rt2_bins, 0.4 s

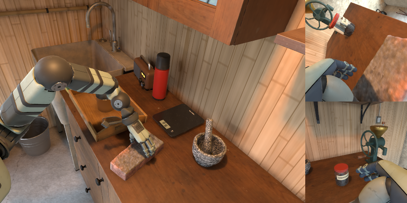R 492 -81 263, 14 75 -65, 99 -10 9, 81, tips 13 -10 103, 18 89 104, 3 90 105, -11 90 102. L 489 341 65, 11 9 -99, -83 56 -4, 81, tips 13 9 103, 18 -87 105, 3 -89 105, -10 -89 102. Camera 587 -186 705, -10 79 -61, 98 19 8

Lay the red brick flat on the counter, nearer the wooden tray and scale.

0 128 128 128 128 128 128 0 128 128 128 128 128 128 128 128 128 128 128 128 122 128 128 128 129 145 0 127 139 121 128 116 120 128 117 120 128 119 122
